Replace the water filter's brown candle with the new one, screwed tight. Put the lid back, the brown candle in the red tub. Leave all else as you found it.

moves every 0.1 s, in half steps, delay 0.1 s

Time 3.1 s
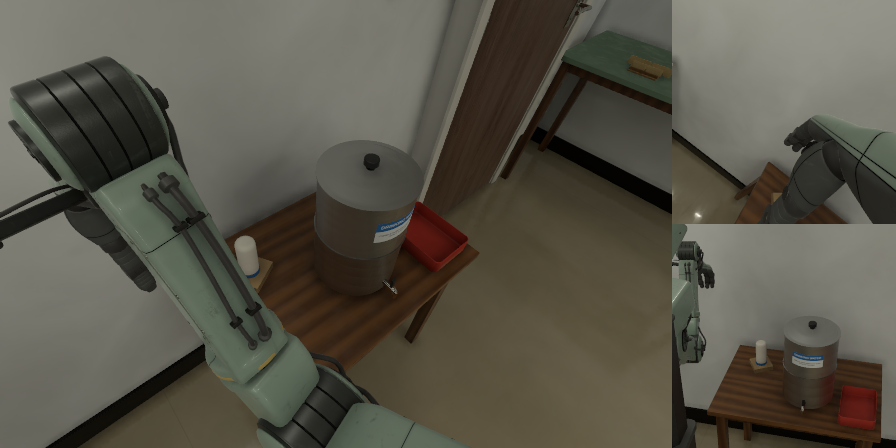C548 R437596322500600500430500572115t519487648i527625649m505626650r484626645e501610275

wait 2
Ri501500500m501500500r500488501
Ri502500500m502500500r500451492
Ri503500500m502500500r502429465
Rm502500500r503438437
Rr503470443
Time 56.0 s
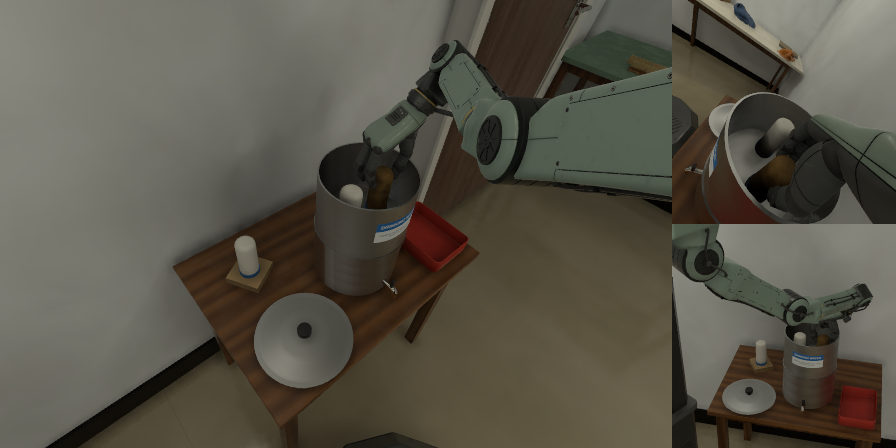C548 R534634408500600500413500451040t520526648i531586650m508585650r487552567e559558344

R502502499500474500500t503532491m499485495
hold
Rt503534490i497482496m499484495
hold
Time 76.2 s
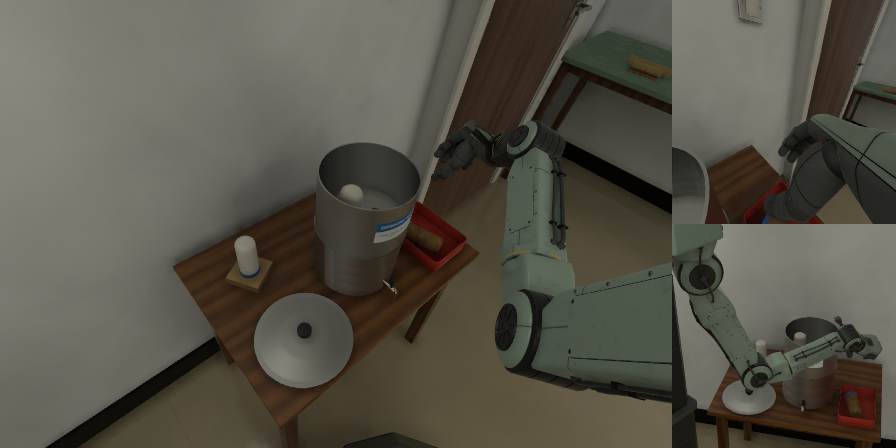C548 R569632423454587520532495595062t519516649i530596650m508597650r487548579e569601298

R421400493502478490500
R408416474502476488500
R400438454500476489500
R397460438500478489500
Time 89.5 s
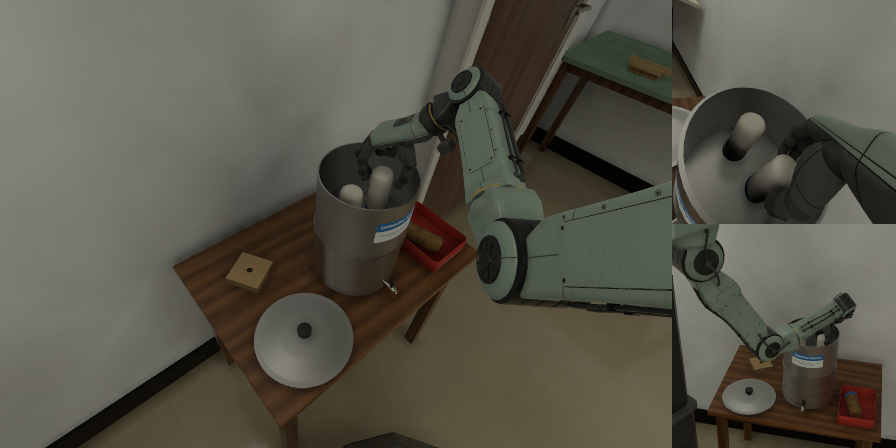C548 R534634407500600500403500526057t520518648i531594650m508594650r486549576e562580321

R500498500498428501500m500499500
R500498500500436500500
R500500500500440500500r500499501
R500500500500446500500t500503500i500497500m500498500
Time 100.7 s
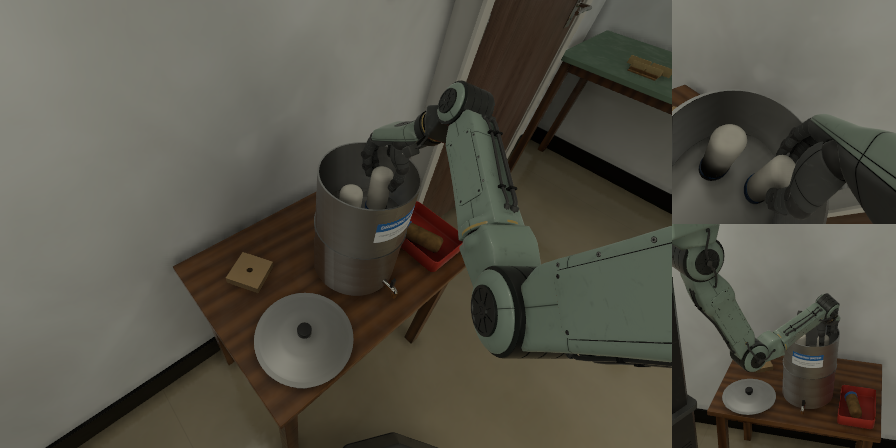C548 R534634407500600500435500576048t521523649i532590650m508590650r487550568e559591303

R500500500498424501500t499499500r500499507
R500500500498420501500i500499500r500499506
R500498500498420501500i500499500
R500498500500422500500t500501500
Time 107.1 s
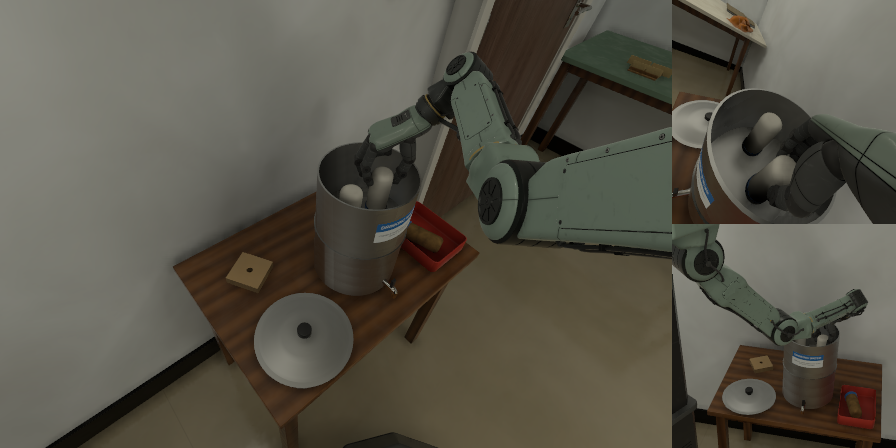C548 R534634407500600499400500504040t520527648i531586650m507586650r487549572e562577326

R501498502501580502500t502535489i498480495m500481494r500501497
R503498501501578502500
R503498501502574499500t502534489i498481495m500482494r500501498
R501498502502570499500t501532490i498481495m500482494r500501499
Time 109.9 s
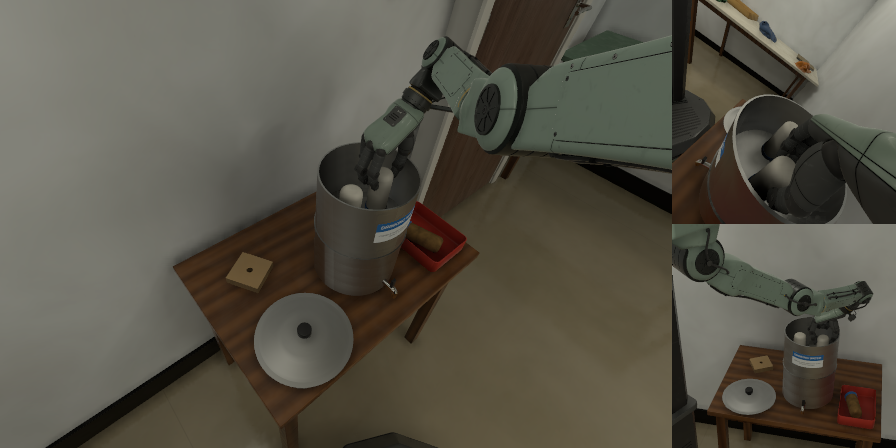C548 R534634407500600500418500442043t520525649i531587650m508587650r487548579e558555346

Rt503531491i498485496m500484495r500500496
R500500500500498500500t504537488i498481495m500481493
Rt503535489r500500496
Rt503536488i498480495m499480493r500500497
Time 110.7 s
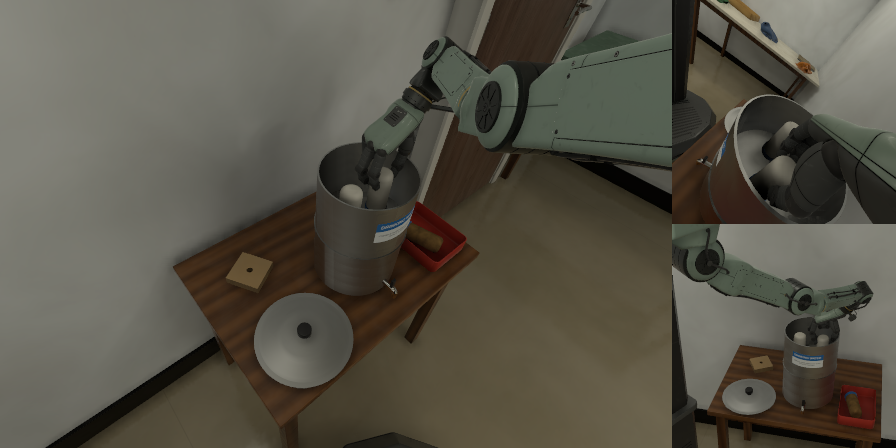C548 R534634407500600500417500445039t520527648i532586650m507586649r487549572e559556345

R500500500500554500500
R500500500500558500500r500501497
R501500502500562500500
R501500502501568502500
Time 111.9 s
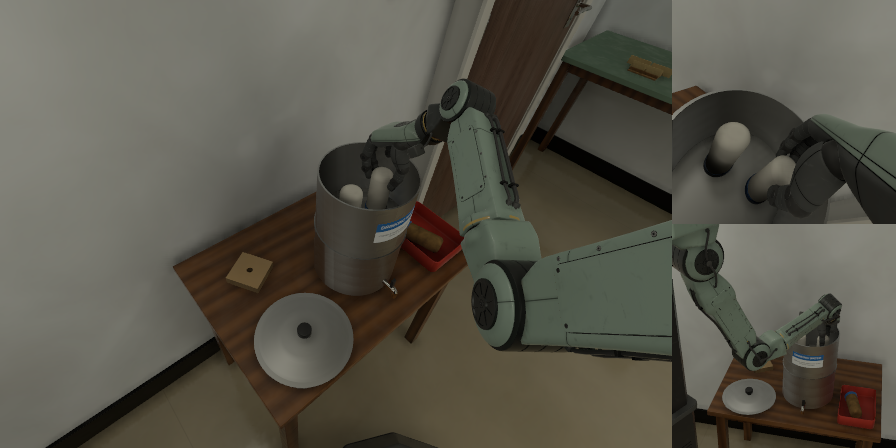C548 R534634407500600499443500582039t521527648i532586650m507586649r487552567e558592300

Rt500508498i499496499m500496499
R503498501500504500500t500499500i500501500m500501500
R503498501500496500500
R503498501500490500500i500501500m500501500
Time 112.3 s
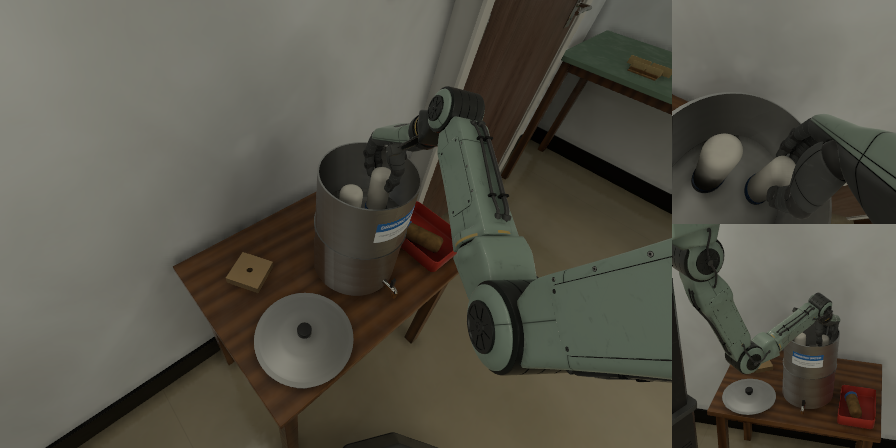C548 R534634407500600500456500590043t521525648i532587650m507587650r487552567e558592298

R503500501500476500500t499500500i500501500m500501500
R500500500500458500500t499498500i500503500m500503500
R500502500498442501500t499493500i499507500m500506500r500498504
R500502500498434501500t499493500i499506500r500498506
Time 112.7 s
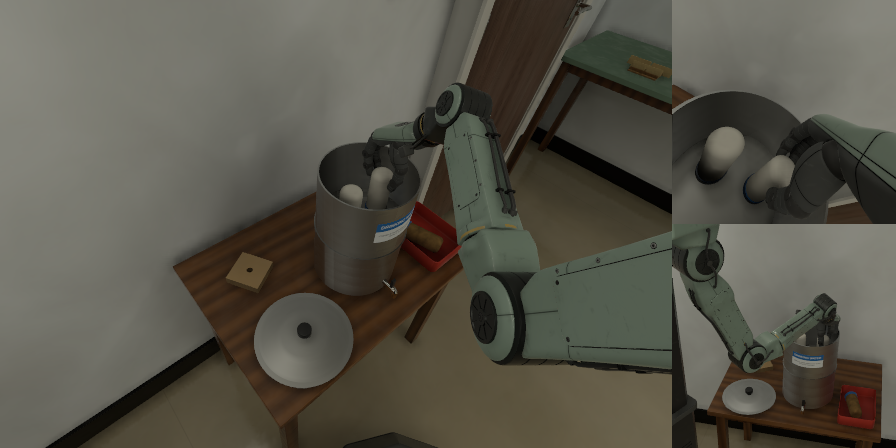C548 R534634407500600501441499581046t521524648i532589650m507588650r487552567e559591301

R500502500498426501500t499496500i499503500m501503500r500499506
R500500500498422501500t499500500i500499500r500499507
R499498498498420501500i500499500r500499506
R499500498500420500500r500498505
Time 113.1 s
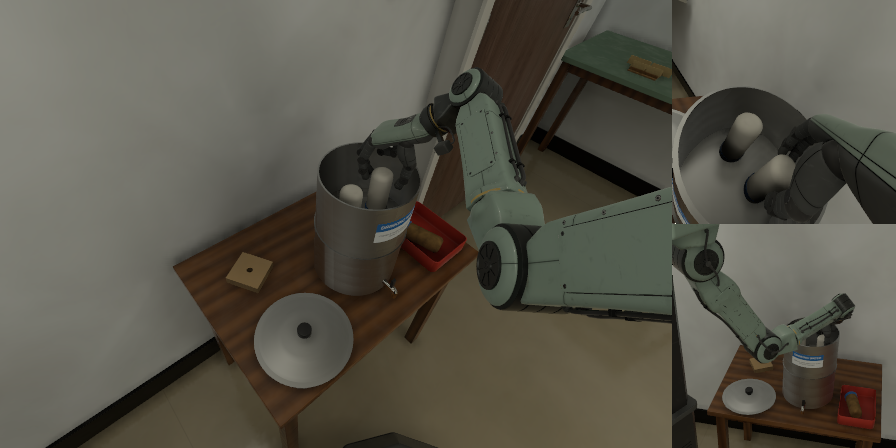C548 R534634408500600500405500532056t520518649i531594650m508593650r487550575e562582319

R500500500500422500500r500499503
R500498500498432501500
R499498498497440499500
R499498498499444498500t500502500i500498500m500498500
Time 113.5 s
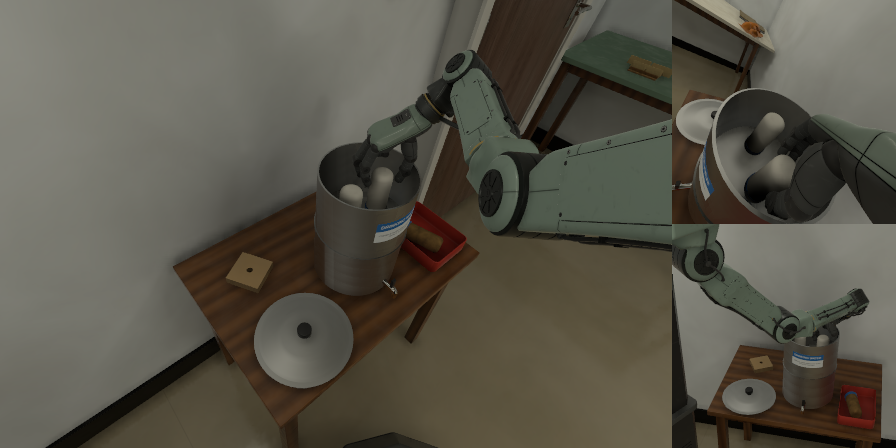C548 R534634408499600501401500483055t519519649i531593650m508593650r487548579e562571332

R497498499500450500500t500505500i500495500m500495500
R500498500500458500500t500508500i500491500m500492500
R500498500499472498500t500510500i500493500m500494500
R500498500499486498500t500507499i499497499m500497499r500500499
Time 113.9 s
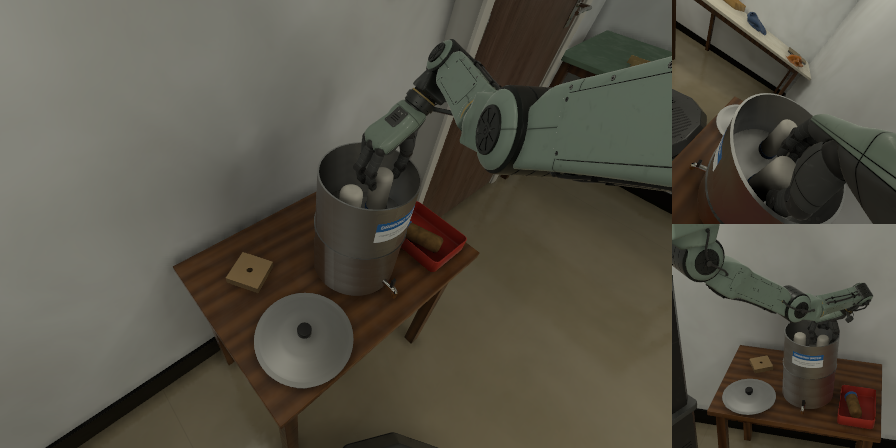C548 R534634407500600501415500447047t520523649i531589650m508589650r487549580e559558344

R500500500500494500500t501519496i498492498m500491497r500500497
Rt503533490i498485496m499485494r500500496
R500500500500514500500t503535488i498483496m499483494
R500498500498532501500t503537488i498480496m499480494r500500497
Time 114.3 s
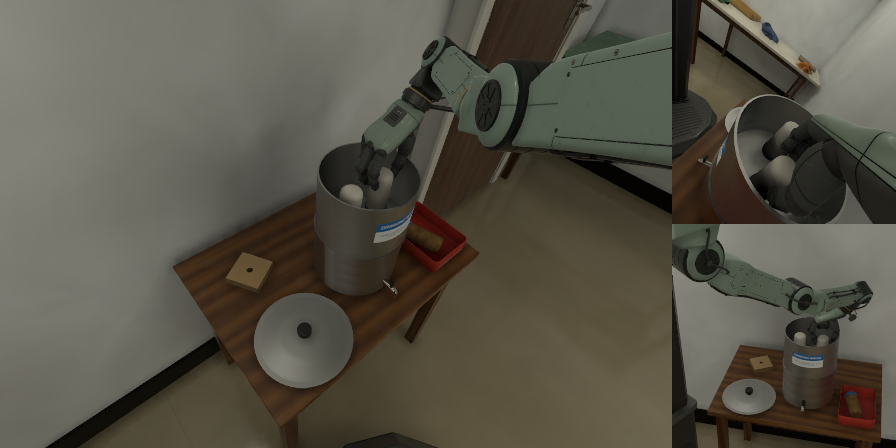C548 R534634407500600501419500442041t520527648i530587650m508587649r487549577e558554346

R499498498500546500500i498480495r500500497
R499498498500554500500r500500497
R500500500500558500500r500501497
R500500500500562500500r500501497
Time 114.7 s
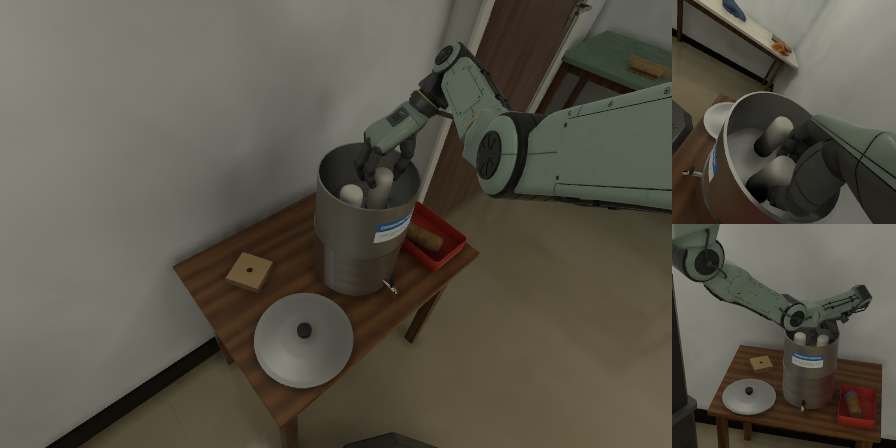C548 R534634407500600500405500470040t519527648i531586650m508587650r487549573e561567336

R500500500501570502500
R500500500503576501500r500501497
R500500500502578499500
R501500502500578500500
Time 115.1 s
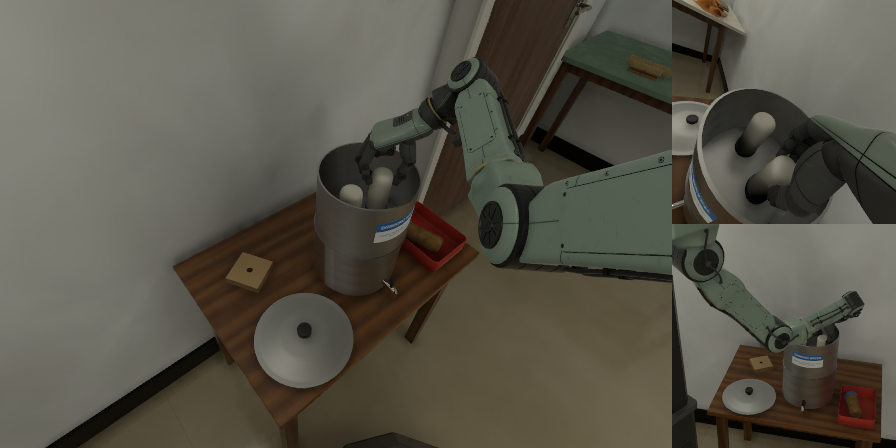C548 R534634407500600500402500522040t520527648i531586650m508587650r487550570e562581320

R501500502500576500500r500501498
R501500502500574500500
R501500502500568500500
R501500502502558499500
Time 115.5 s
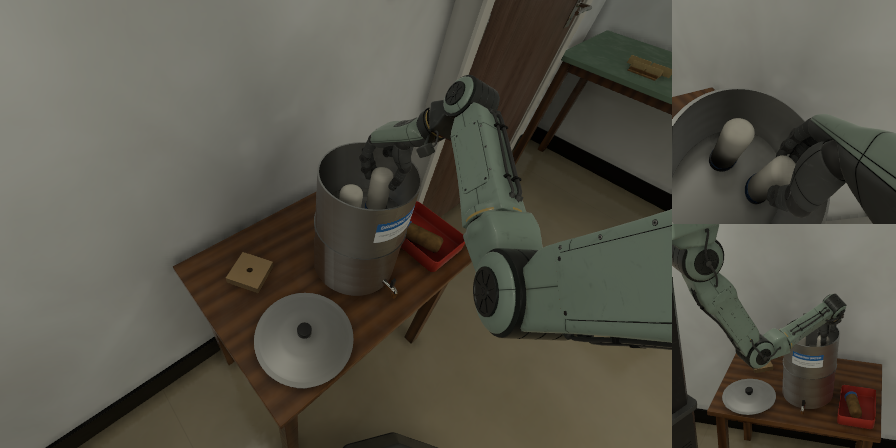C548 R534634407500600499430500572040t520527649i531586650m508586650r487551567e560590304

R501498502502544499500t501525493i499487497m500488496
Rt500506499i500497499m500497499
Rt500499500i500501500m500501500
R503498501500496500500
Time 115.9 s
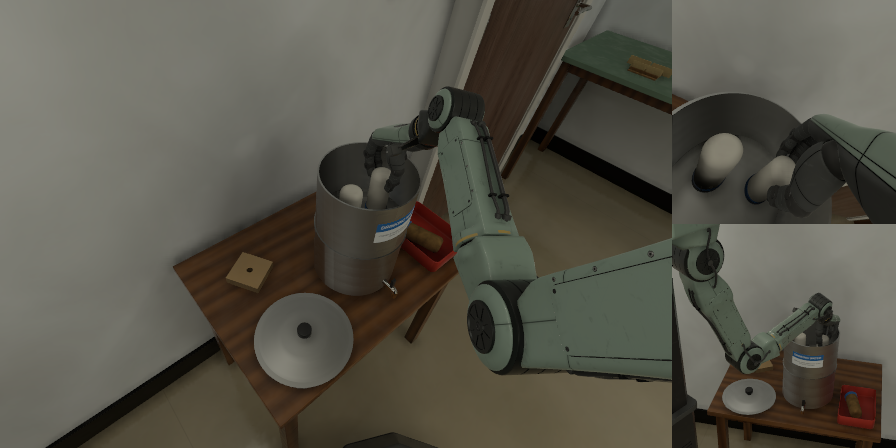C548 R534634407500600500456500590041t520526649i532586650m508587650r487551567e558592298

R503498501500490500500i499501500m500501500
R500500500500474500500t499500500i499501500m500501500
R500500500500456500500t499497500i500504500m500504500
R500502500498442501500t499493500i500507500m500506500r500498505
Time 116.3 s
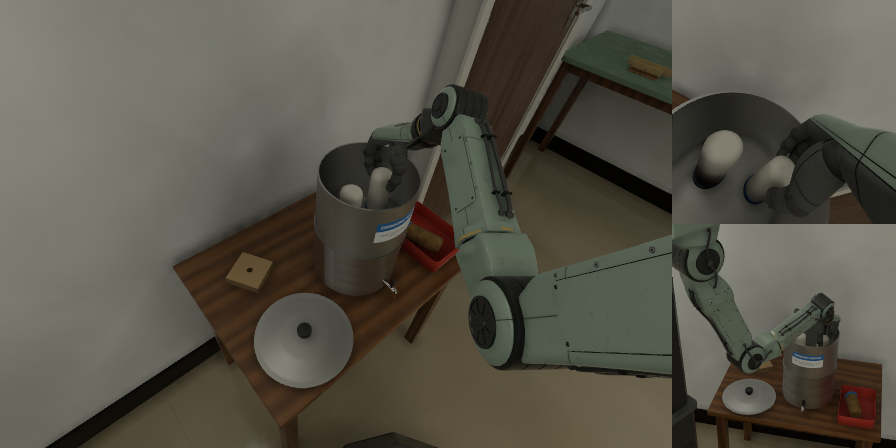C548 R534634407500600501448500586045t521524649i531588650m508588650r487551567e558592299

R500502500498432501500t499493500r500497507
R500500500498426501500t499496500i500503500m500502500r500497508
R500500500498422501500t499500500i500499500r500499507
R499500498498420501500t500501500r500500506
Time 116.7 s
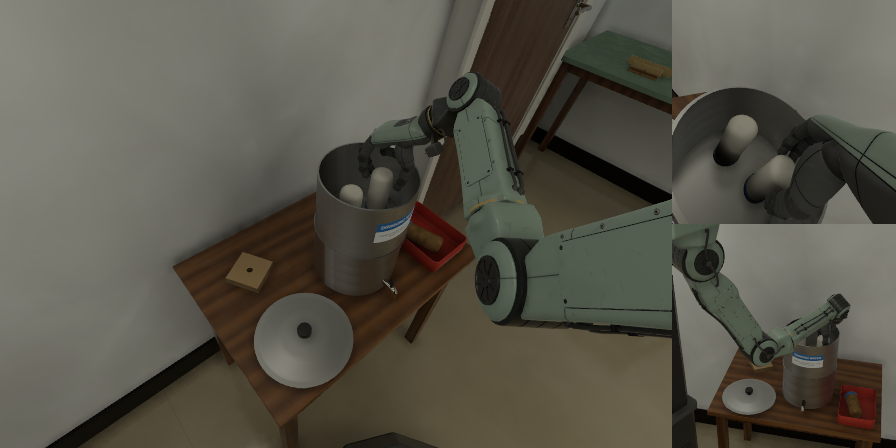C548 R534634408500600500411500545057t520517649i531595650m508594650r487548575e562584315

R499498498498420501500
R500498500498424501500t500501500
R500498500500432500500
R499500498500440500500
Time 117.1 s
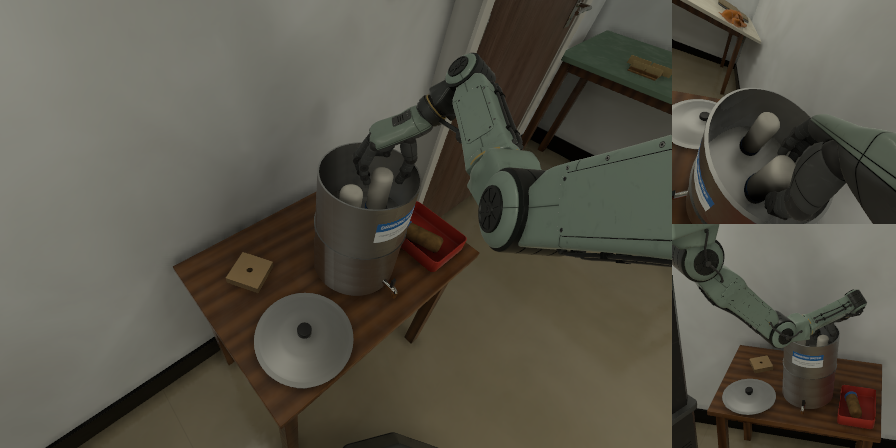C548 R534634408500600500400500495056t519518649i531593650m508593650r487548579e562574328

R499500498498444501500t500502500i500498500m500498500
R499498498498450501500t500506500i500495500m500494500
R500498500499458498500t500509500i500491500m500491500
R500498500499474498500t500502500i500497500m500499500
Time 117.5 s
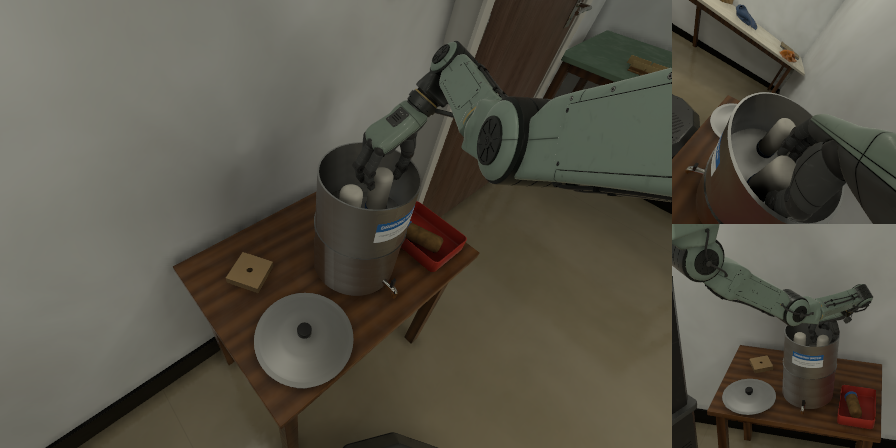C548 R534634407499600500412499453052t520521649i531591650m508591650r487548579e560560342

R500498500500488500500t500508498i499496499m500496498r500500499
Rt501522495i499491498m500490497r500500497
R500498500500498500500t503536489i498483496m500483494r500500496
R500498500500498500500t503536489i498483496m500483495
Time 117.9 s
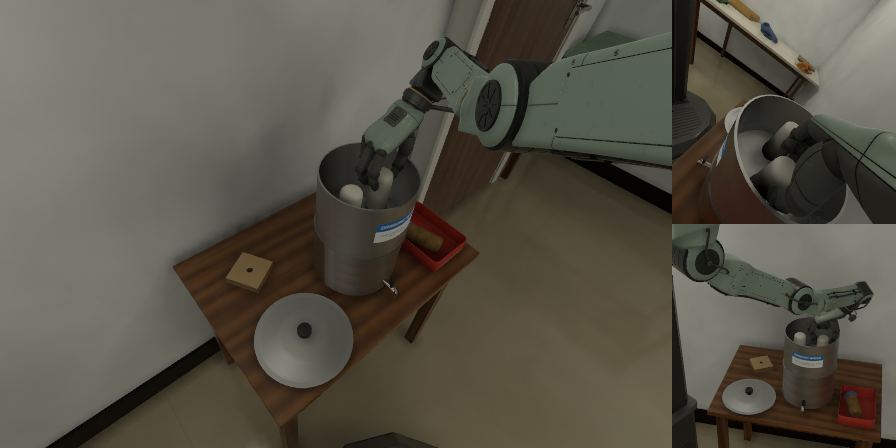C548 R534634407500600500418500442042t520526648i531587650m508588649r487548578e558554346

Rt503537488i498480496m500480494r500500497
Ri498480495r500500497
Rr500500497
R500498500500502500500t503534489i498483496m499482494r500501497
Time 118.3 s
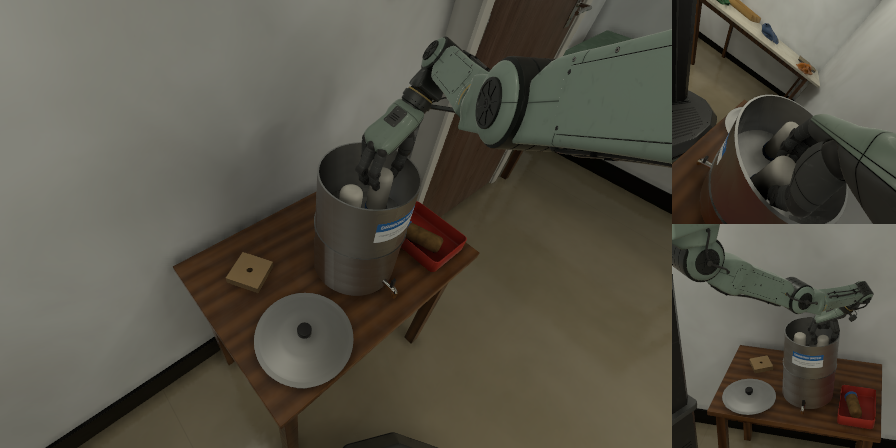C548 R534634407500600500419500441040t520527648i531586650m508587650r487548574e558553347

R500498500500516500500t502527493i498487497m499486496r500501497
R500498500500534500500r500501497
R500498500500546500500t502528492i498486497m500485495r500501497
R500500500500554500500t502527493i498487497m500486496
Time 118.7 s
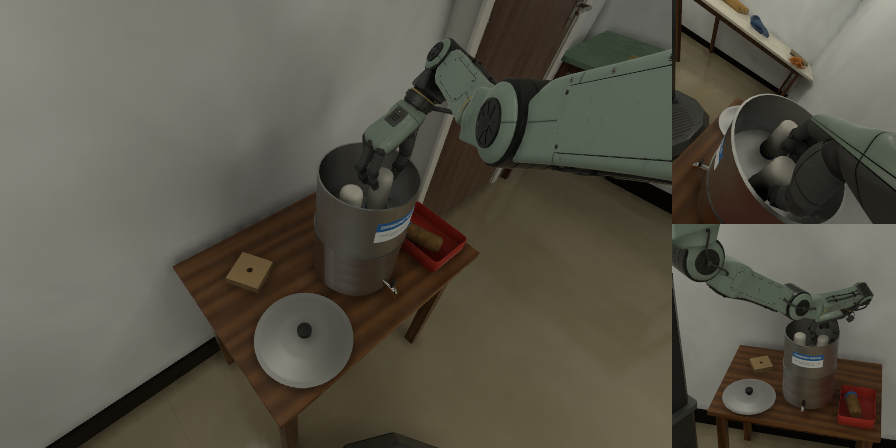C548 R534634407500600500412500452040t520527649i531586650m508587650r487549570e559560342

R500500500500558500500r500501498
R500500500500564500500t503529492i498486497m499485495r500502499
R501500502500570500500t503533490i498484496m499483494
R501500502502576499500t504537487i497481495m499481493
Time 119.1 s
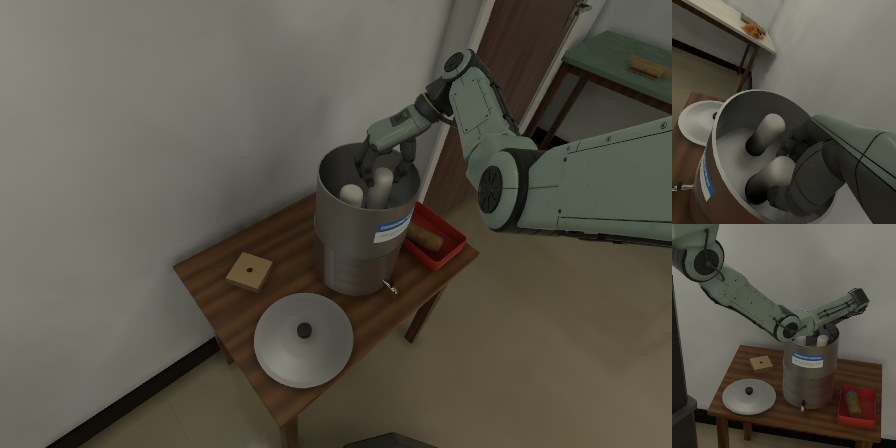C548 R534634407500600499400500494040t520527649i531586650m508587650r487551568e562574328

R501500502502578499500t503538487
R501498502500578500500
R501498502500576500500
R501498502502574499500
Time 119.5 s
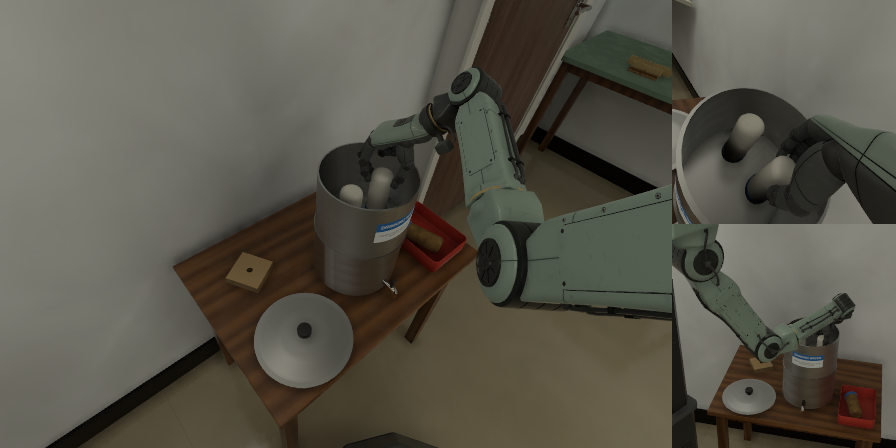C548 R534634407500600499418500557040t521527648i531586650m507586650r487552568e560588307

R501498502502568499500t502537488
R501498502502556499500
R502498504500540500500t501522495i499489498m500489497
R503498503500518500500t500504500i500498500m500498500
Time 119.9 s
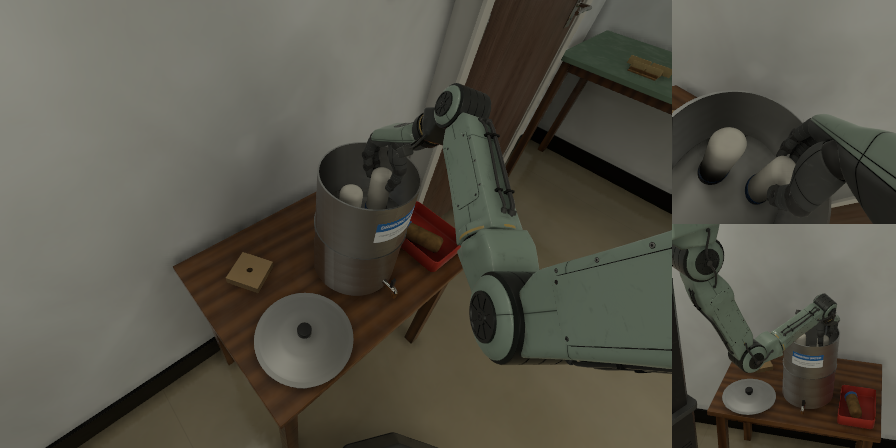C548 R534634407500600500452500588040t521527649i531586650m507586650r487552568e558592298

Rt500500499i500501500m500501500
R503498501500496500500t500500499
R503498501500488500500t499500500i499501500m500501500
R501500502500472500500t499500500m500501500
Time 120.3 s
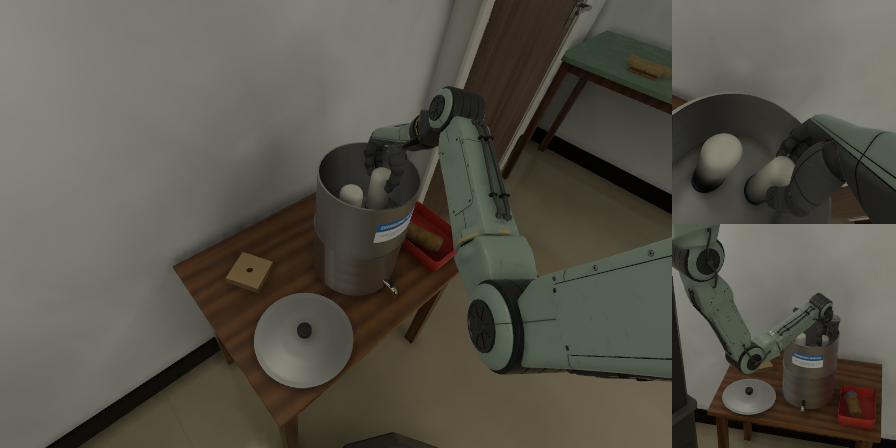C548 R534634407500600500456500590044t522525649i531588650m507587650r487552568e558592298

R500500500499454498500t499497500i500504500m500504500
R499502498499440498500t498493500i500507500m500507500r500498505
R500502500498430501500t498494500m501505500r500497508
R500502500498424501500t499497500i500503500m501502500r500497508
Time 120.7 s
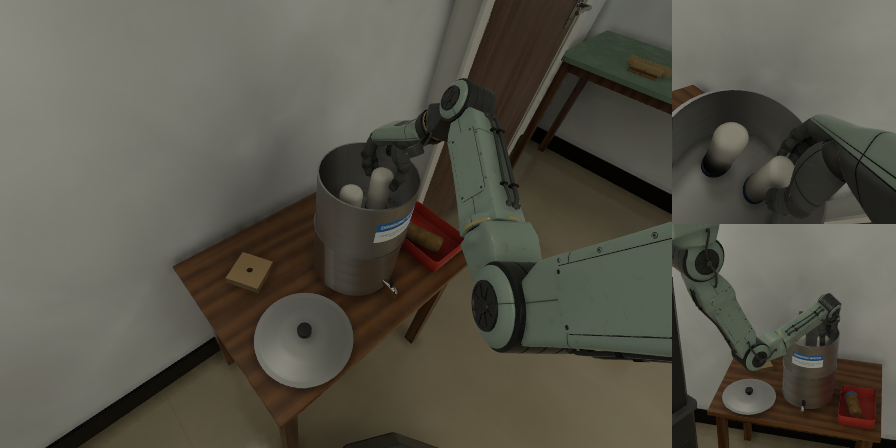C548 R534634407501600501431500572051t521521649i531592650m507591650r487551569e560590304

R502500499498422501500i500499500r500499506
R499500498498420501500t500501500r500500504
R499500498498420501500r500500503
R499500498498424501500
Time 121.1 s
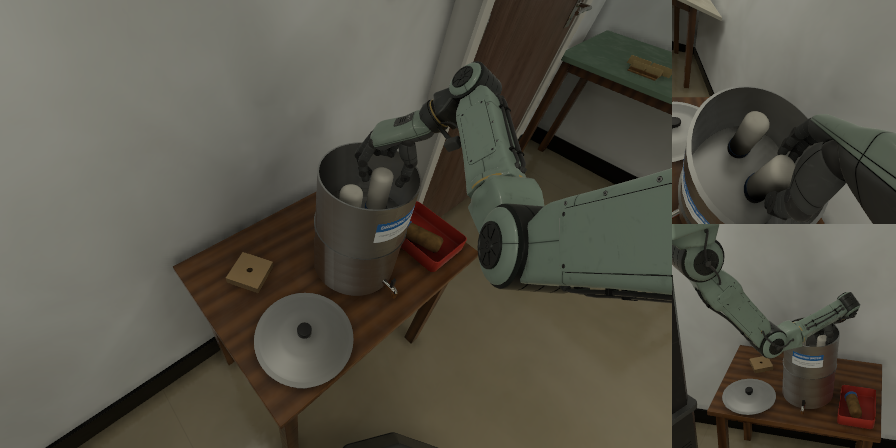C548 R535634407500600501402500522056t520518649i531594650m508593650r487549578e562581320

R500498500498432501500
R500498500498440501500
R499498498500446500500t500502500i500497500m500497500
R499498498500452500500t500506500i500493500m500494500
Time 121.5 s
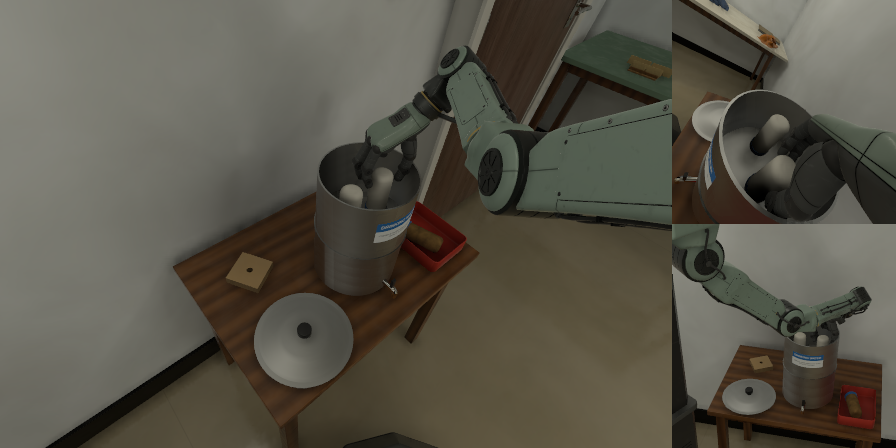C548 R535634408500600500405500470055t520519649i531593650m508593650r487549579e561567336

R500498500499460498500t500509500i500490500m500491500
R500498500499474498500t500510500i500494500m500495500
Rt500504500i500499500m500500499
R500500500500496500500t500507498i499494498m500495498
